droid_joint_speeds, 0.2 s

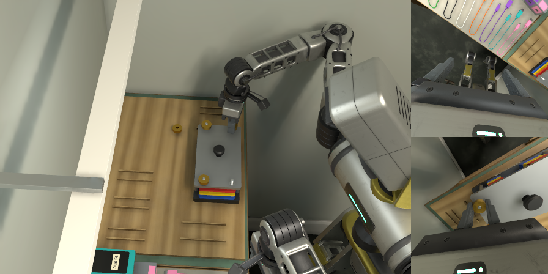R joints 84 120 -88 128 -89 86 43, 206 -470 921, 0 1 -100, 57 82 0, 27. L joints 109 30 -82 111 -68 100 -95, 346 75 1076, 0 0 -100, 0 -100 0, 110. Torso joints 383. Base. Camera 655 486 2103, -23 -60 -76, -95 31 4

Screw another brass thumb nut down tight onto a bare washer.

[-0.11, 0.00, 0.09, 0.00, 0.04, -0.05, 2.11, 1.00, 0.01, 0.00, 0.01, -0.01, 0.01, 0.01, -0.01, 0.00, -0.006, 0.000, 0.000, 0.00]
